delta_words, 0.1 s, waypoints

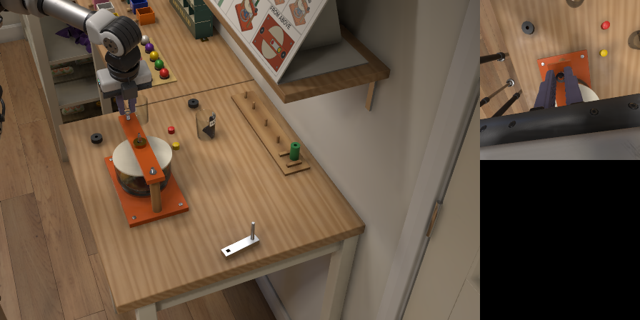R -252 866 1137, -9 97 21, 91 -1 41, 14. Base. Camera 1028, 1 67 74, 100 -2 0

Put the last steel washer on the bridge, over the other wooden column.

R down 14 tipaway 0 close 4 B500500500
